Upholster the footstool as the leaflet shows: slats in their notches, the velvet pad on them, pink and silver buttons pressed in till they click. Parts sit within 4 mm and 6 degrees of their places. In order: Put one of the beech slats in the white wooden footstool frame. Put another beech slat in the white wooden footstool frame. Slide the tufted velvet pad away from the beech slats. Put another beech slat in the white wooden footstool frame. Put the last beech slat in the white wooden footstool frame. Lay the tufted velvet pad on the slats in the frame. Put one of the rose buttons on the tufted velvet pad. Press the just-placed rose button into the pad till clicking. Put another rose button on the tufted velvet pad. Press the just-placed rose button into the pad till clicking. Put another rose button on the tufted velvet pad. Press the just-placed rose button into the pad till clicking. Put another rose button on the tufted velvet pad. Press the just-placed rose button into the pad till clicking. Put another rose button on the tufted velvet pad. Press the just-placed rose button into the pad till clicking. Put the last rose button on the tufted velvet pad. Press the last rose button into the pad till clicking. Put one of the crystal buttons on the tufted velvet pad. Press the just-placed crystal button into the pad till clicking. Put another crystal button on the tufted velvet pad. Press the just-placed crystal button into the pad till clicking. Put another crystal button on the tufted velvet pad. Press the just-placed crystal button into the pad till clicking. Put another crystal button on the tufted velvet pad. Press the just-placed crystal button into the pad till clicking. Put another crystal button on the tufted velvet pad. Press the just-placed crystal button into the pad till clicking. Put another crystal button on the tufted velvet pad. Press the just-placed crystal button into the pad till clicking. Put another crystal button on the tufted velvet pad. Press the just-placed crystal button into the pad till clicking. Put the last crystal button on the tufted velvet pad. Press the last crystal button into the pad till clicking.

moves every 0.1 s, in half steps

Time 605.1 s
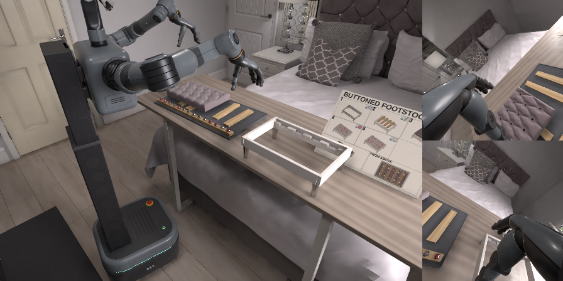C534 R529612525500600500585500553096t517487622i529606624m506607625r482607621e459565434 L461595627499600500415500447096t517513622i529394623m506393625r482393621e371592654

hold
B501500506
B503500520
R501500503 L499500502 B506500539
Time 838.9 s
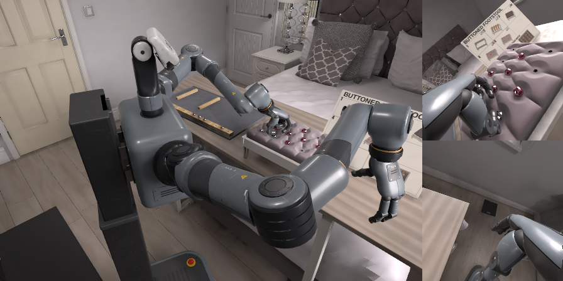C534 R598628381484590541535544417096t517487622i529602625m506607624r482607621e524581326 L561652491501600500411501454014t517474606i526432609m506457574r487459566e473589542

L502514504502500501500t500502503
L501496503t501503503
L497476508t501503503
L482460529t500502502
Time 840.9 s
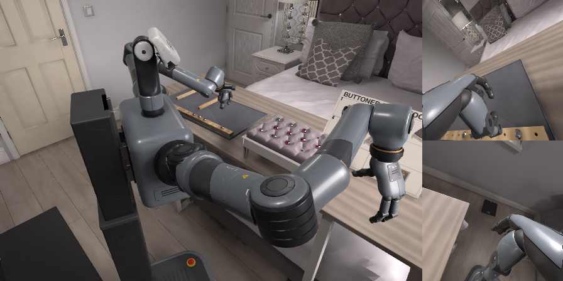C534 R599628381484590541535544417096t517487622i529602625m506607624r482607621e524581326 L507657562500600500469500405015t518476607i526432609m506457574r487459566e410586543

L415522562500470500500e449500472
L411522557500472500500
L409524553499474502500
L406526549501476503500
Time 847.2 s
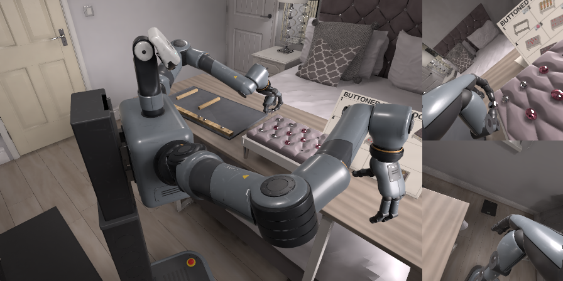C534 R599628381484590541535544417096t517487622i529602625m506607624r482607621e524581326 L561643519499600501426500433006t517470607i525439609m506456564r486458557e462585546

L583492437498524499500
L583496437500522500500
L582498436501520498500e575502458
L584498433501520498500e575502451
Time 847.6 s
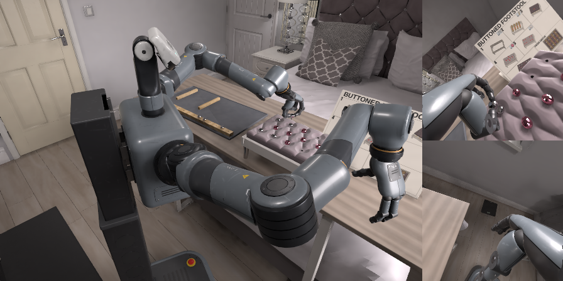C534 R599628381484590541535544417096t517487622i529602625m506607624r482607621e524581326 L579642505499600500415499447006t517470607i525439609m506456564r486458557e479586538

L585500436501516498500e574510445
L581508438499510497500e571518441
L574514445e562518440
L551528462
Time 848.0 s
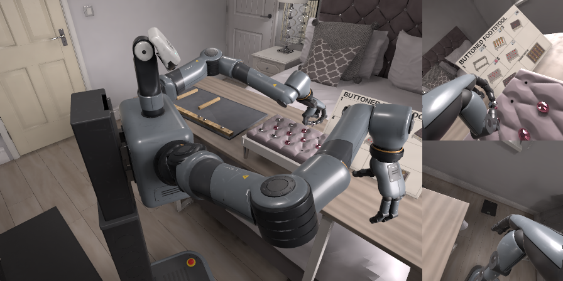C534 R599628381484590541535544417096t517487622i529602625m506607624r482607621e524581326 L595642492499600500411499454006t517470607i525439609m506456564r486458557e495589525

L527538480
L509528497
L501512503
L499502502501500498500
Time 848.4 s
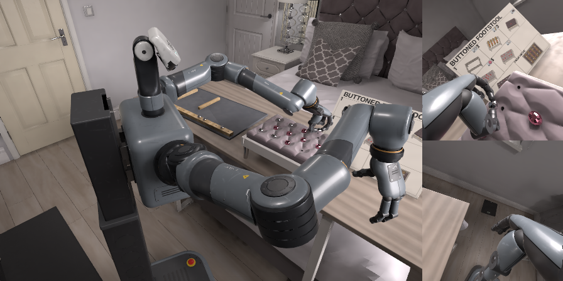C534 R599628381484590541535544417096t517487622i529602625m506607624r482607621e524581326 L601649488499600500411499454006t517470607i525439609m506456564r486458557e499592521

hold
hold
hold
hold
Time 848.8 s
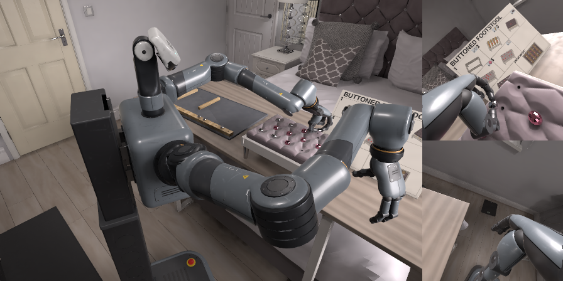C534 R599628381484590541535544417096t517487622i529602625m506607624r482607621e524581326 L601649488500600501411500454006t517470607i525439609m506456564r486458557e499592521

L501502498t502494498i499508496
L503506492
L504506491498500499500
L503508495
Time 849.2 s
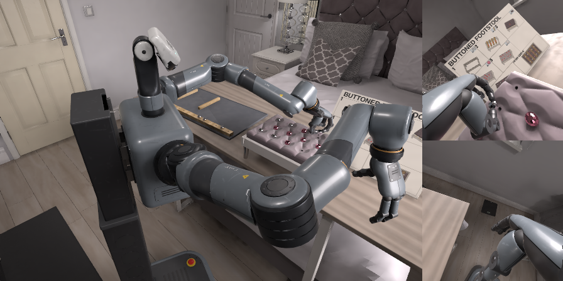C534 R599628381484590541535544417096t517487622i529602625m506607624r482607621e524581326 L601650487500600500411500454007t517470607i525439609m506456564r486458557e499593521

L501510498
L499510502
L499506502
L500506500
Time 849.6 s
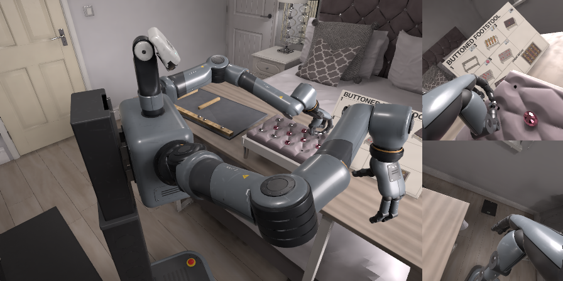C534 R599628381484590541535544417096t517487622i529602625m506607624r482607621e524581326 L601652487500600500411500454007t517470607i525439609m506456564r486458557e499594521

L498506499
L500508500
L499508502
L499506502
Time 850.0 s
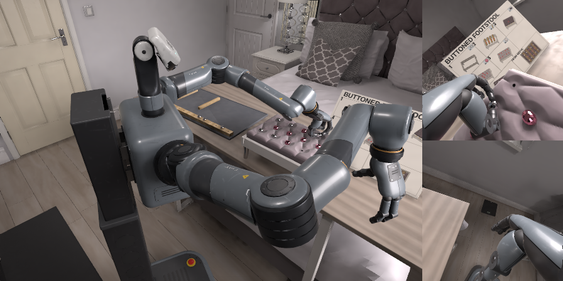C534 R599628381484590541535544417096t517487622i529602625m506607624r482607621e524581326 L601653487500600500411500454007t517470607i525439609m506456564r486458557e500594521

hold
hold
L499500497i499507496
L498502499t501498500i500503499
L500502500t500501500i500499500
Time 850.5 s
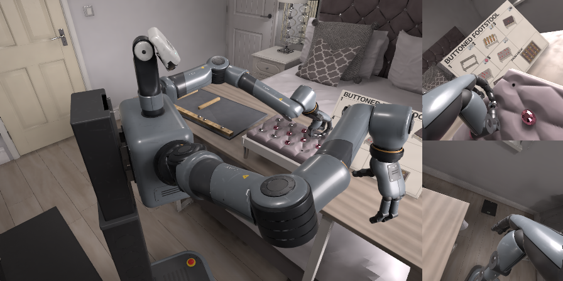C534 R599628381484590541535544417096t517487622i529602625m506607624r482607621e524581326 L601654487500600500411500454007t517471607i525439609m506456564r486458557e500595521

L500502500t500501500
Lt500502500i500498500
L500498500t500502500i500498500
L500488500t500505500i500495500m500500501
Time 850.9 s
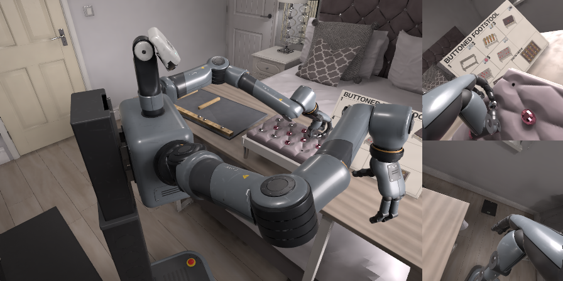C534 R599628381484590541535544417096t517487622i529602625m506607624r482607621e524581326 L601654487500600500411500454010t517473607i525437609m506456564r486458557e500595521

L502480501t500503500m500501505r500501504
L508482505m500501507r500502506
L518490509m500501507r500502507
L522498510m500500506r500501505e511496483
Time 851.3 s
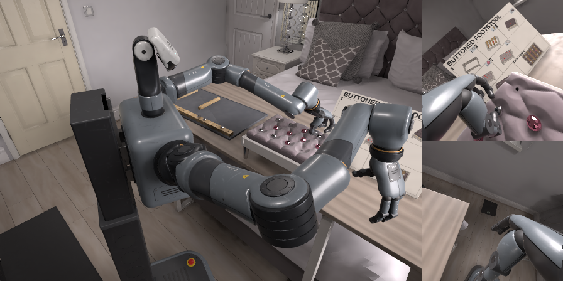C534 R598628381484590541535544417096t517487622i529602625m506607624r482607621e524581326 L603650488500600500411500454015t517476607i526432609m506457571r487460563e500594519

L521506511r500500503e510498485
L515514507r500500502e508510491
L503522502
L497518501
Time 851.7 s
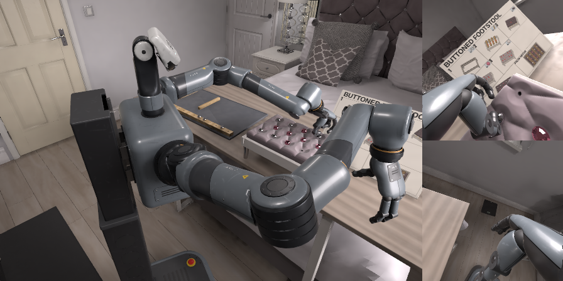C534 R598628381484590541535544417096t517487622i529602625m506607624r482607621e524581326 L607652489500600499411500454014t517475606i526432609m506457574r487460566e502595517

L499516502
Lt501501502
hold
L502512501t501501503
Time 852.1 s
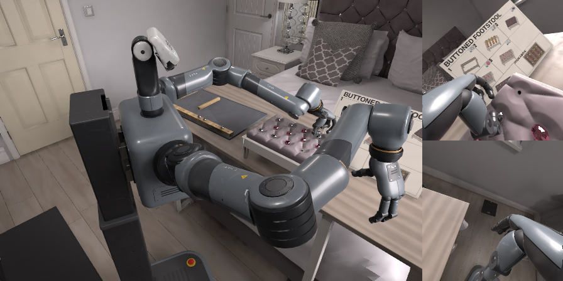C534 R598628381484590541535544417096t517487622i529602625m506607624r482607621e524581326 L606652489500600499411500454014t517475606i526432609m506457574r487460566e502595517

L501494503
L497474505
L474458521
L444454538500498500500t500500499
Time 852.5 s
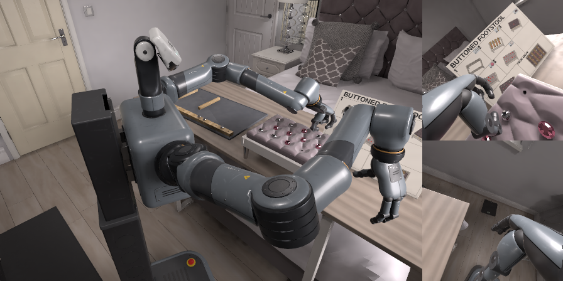C534 R599629381484590541535544417096t517487622i529602625m506607624r482607621e524581326 L603646492500600500411500454015t518476609i526432609m506457574r487460566e499593520

L422466554500494500500e439468565
L415486562500490500500e433474564
L413498565499486502500e428482560
L411502564499482502500
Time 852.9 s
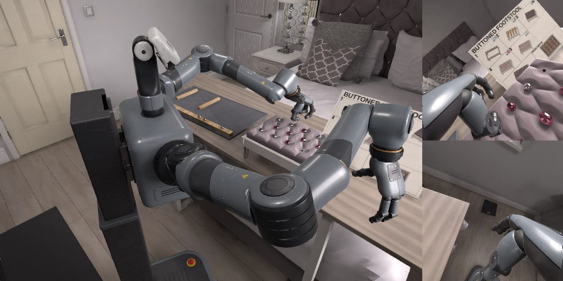C534 R599628381484590541535544417096t517487622i529602625m506607624r482607621e524581326 L584643506501600500416501446015t518476608i526432609m506457574r487460566e484587535

L411502564499478502500
L411502564501476503500
L409504563501474503500
L411506564499472502500e422490528
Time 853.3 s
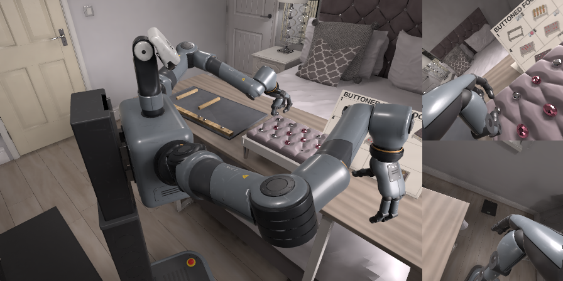C534 R599628381484590541535544417096t517487622i529602625m506607624r482607621e524581326 L565644520501600500427501432015t518476608i526432609m506457574r487460566e467586544

L411510564499472502500
L412514562499472502500
L411520564499470502500
L414522563501470503500
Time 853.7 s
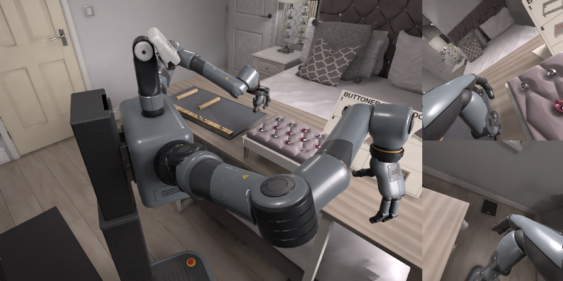C534 R599628381484590541535544417096t517487622i529602625m506607624r482607621e524581326 L546647534501600500444500417015t518476608i526432609m506457574r487460566e450586549

L412524562501470503500
L412524562499470502500
L414524563500472500500
L415524562502472501500
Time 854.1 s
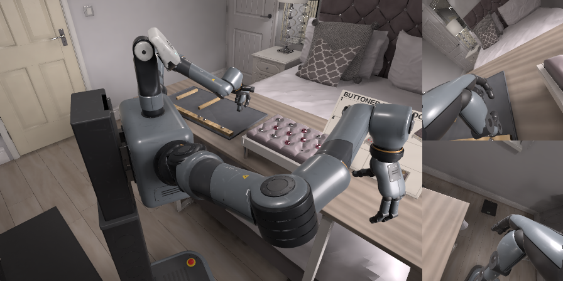C534 R599628381484590541535544417096t517487622i529602625m506607624r482607621e524581326 L527653548501600500463500407015t518476608i526432609m506457574r487460566e432587550

L413526561501472503500
L415526562499474502500
L416524560500474500500
L413524561502476501500
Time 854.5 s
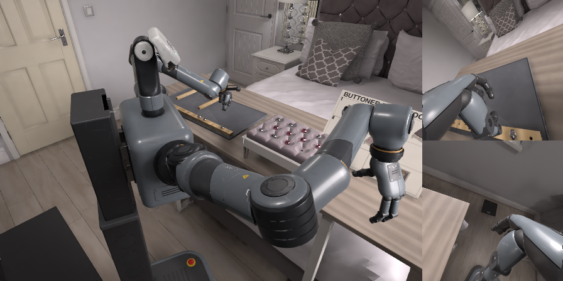C534 R599628381484590541535544417096t517487622i529602625m506607624r482607621e524581326 L508658561500600500483500401015t518476608i526432609m506457574r487460566e417587546

L413524558499478502500
L411526557500478500500
L409526553500482500500e442498465
L407526547502486501500e443500463
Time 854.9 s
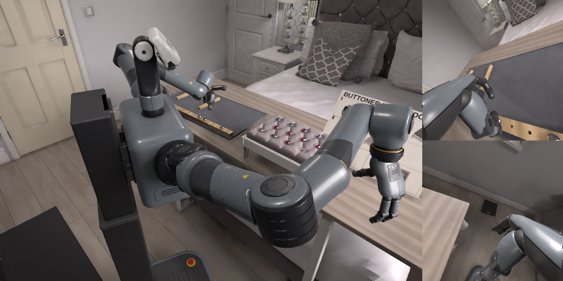C534 R599628381484590541535544417096t517487622i529602625m506607624r482607621e524581326 L488664573500600500498500400015t518476608i526432609m506457574r487460566e403586539

L408530538502492501500
L413536527
L440544516
L468546505
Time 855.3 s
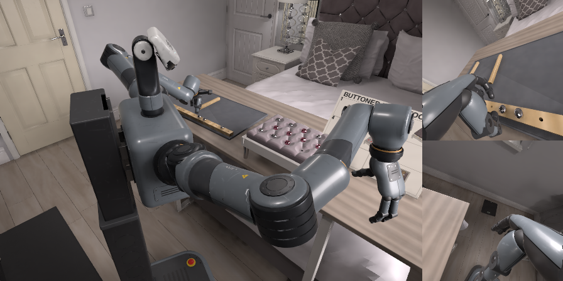C534 R598628381484590541535544417096t517487622i529602625m506607624r482607621e524581326 L473672579500600500500500400015t518476608i526432609m506457574r487460566e394584531

L489530502
L499510502
L500502500
hold
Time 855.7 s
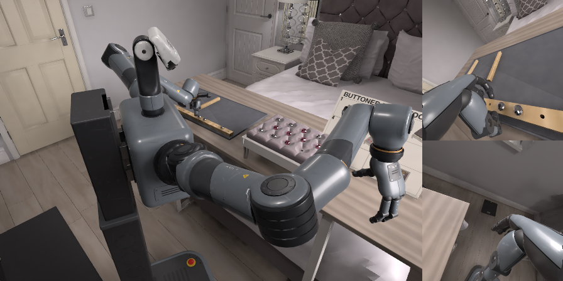C534 R599628381484590541535544417096t517487622i529602625m506607624r482607621e524581326 L472675579500600500500500400015t518476608i526432609m506457574r487460566e395584532

hold
hold
L504516505497498501500
L509530508496498500500
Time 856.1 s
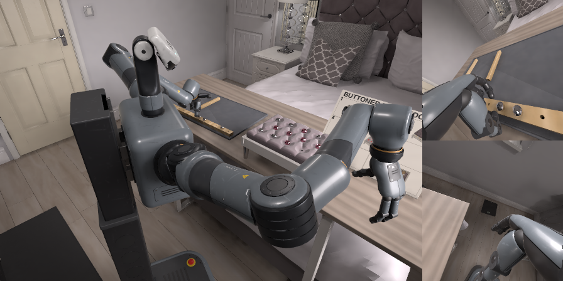C534 R599628381484590541535544417096t517487622i529602625m506607624r482607621e524581326 L473677579500600499501499400015t518476608i526432609m506457574r487460566e396584533

L508532505
L503528502
L498522499
L498516499
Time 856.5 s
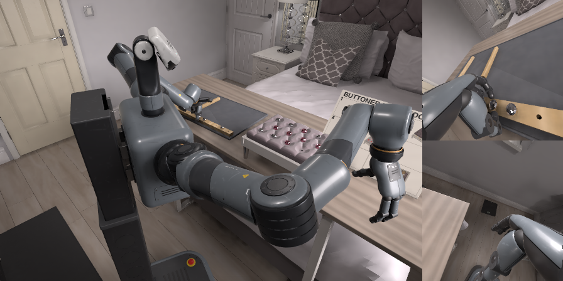C534 R599628381484590541535544417096t517487622i529602625m506607624r482607621e524581326 L473683580500600498501498400015t518476608i526432609m506457574r487460566e399585536

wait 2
L500504500i500499500
hold
Lt500497500i500502500
Lt500495500i500504500
Li500504501
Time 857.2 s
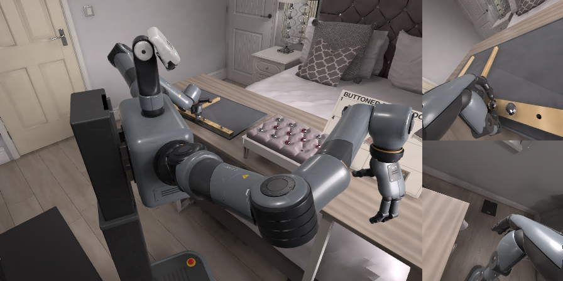C534 R599628381484590541535544417096t517487622i529602625m506607624r482607621e524581326 L473683580500600499501499400010t518472607i526435608m506457574r487460566e400585536

Li500504501
Li500504501
Lt500503500i500500501
Lt500500499i500502499
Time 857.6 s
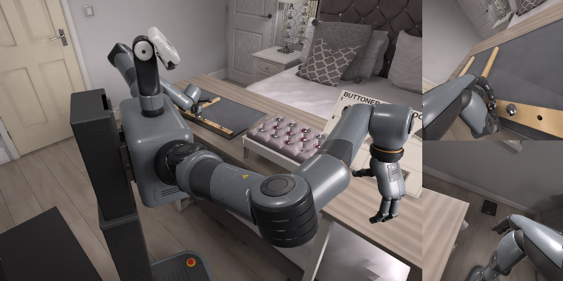C534 R599628381484590541535544417096t517487622i529602625m506607624r482607621e524581326 L473683580500600499501499400009t518472607i525436609m506457574r487460566e400585536

Lt500496498i499505497m500500497r500500497
L499502497t500493498i499508497
L499486497m500500497r500500497
L504468498t501494498m500500497r500500497
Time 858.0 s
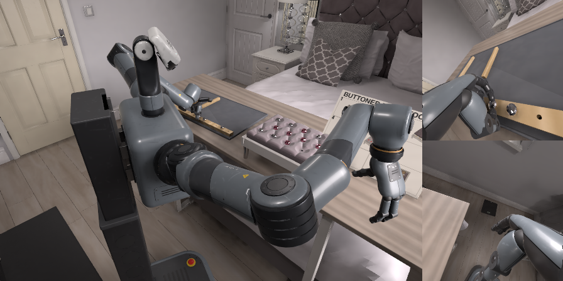C534 R599628381484590541535544417096t517487622i529602625m506607624r482607621e524581326 L473682580500600498501498400006t517471607i525439608m506457571r487460563e399585536

L518448495t502493498i500507497m500500497r500500497
L535436487m500500497r500500497
L560442474m500500497r500500497
L580452464500504500500
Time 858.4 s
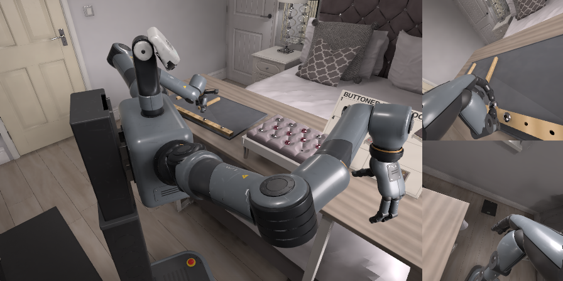C534 R598628381484590541535544417096t517487622i529602625m506607624r482607621e524581326 L481670577500600498501498400006t517470607i525439608m506456568r487460560e399585536

L591460454500510500500m500500497r500499498
L590464449500516500500
L587466442500520500500
L583466437500522500500m500499498r500499499
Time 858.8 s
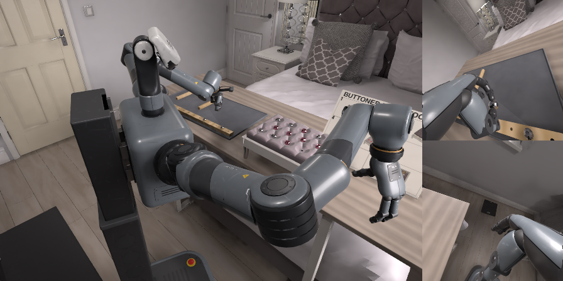C534 R599628381484590541535544417096t517487622i529602625m506607624r482607621e524581326 L502661564500600499488499401006t517470607i525439608m506456565r487459558e410586543

L580466432500522500500
L577468428500524500500
L572468425500526500500
L570468421498528499500
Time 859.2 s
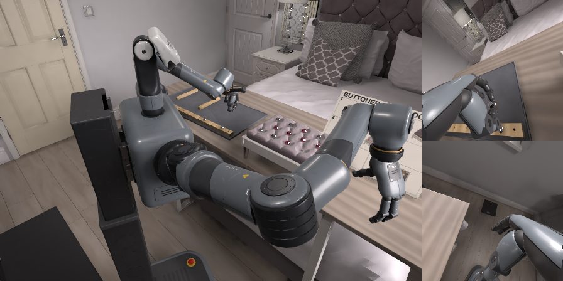C534 R599628381484590541535544417096t517487622i529602625m506607624r482607621e524581326 L519654547499600499469499405007t517470607i525439608m506455563r487458557e423587548

L564468420498528499500e562488507
L562468419500528500500e563486505
L563468417501530498500e564490504
L563472417500530500500
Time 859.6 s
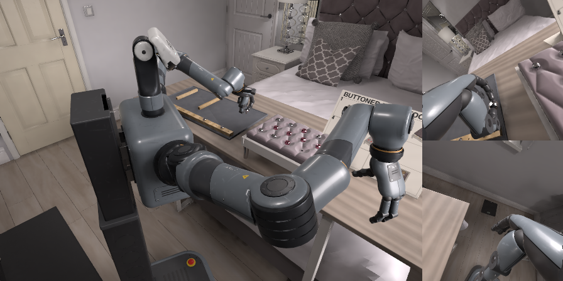C534 R599628381484590541535544417096t517487622i529602625m506607624r482607621e524581326 L533647529499600500448499414007t517470607i525439608m506455563r487458557e437585549

L562472419498528499500
L562474416498530499500
L563478414501530498500
L563486414501528498500e580490480
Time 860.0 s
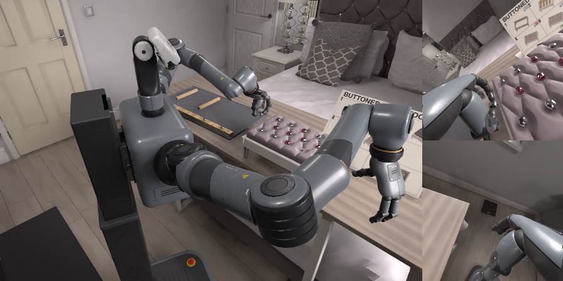C534 R599628381484590541535544417096t517487622i529602625m506607624r482607621e524581326 L547642510499600500431499428007t517470607i525439608m506455563r487458557e454583548

L563492414498528499500e578490475
L563494414498528499500e575496472
L564496413501526498500e579500466
L564500413501524498500e578502460
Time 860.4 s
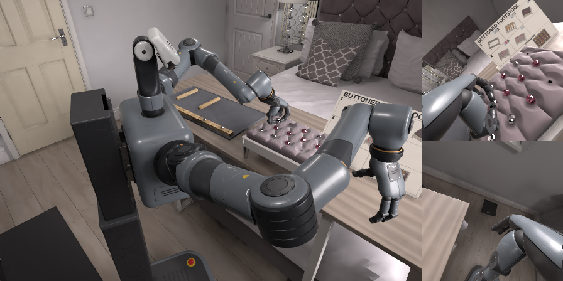C534 R599628381484590541535544417096t517487622i529602625m506607624r482607621e524581326 L560641491499600500417499444007t517470607i525439608m506455563r487458557e472582541

L564500413498522499500e577504455
L564502413498518499500e575508451
L562506416499512497500e573508442
L557514423e568512439
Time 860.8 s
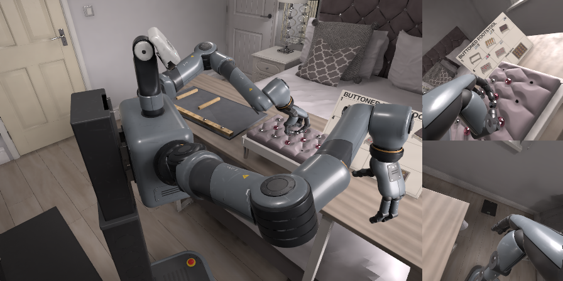C534 R599628381484590541535544417096t517487622i529602625m506607624r482607621e524581326 L574642472499600500411499454007t517470607i525439608m506455563r487458557e488583529

L539530447e548516455
L520540473
R499498502 L506528494
L501512503
